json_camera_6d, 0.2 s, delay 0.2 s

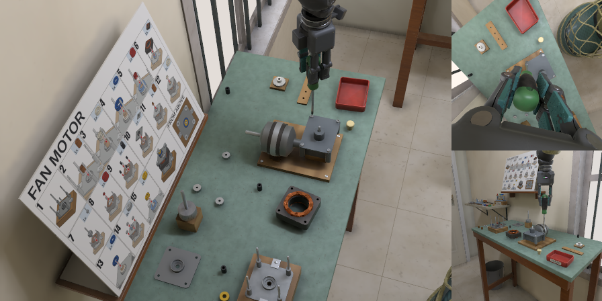R 204 -189 1393, 9 58 81, 38 73 -57, 31. Camera 1278, -9 -59 -80
{"arm": {"position": [0.204, -0.189, 1.393], "rotation": [0.919, -0.363, 0.156, 0.383, 0.726, -0.571], "gripper": 0.031}}

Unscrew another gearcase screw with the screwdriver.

{"arm": {"position": [0.204, -0.186, 1.392], "rotation": [0.906, 0.284, -0.313, -0.411, 0.765, -0.495], "gripper": 0.020}}
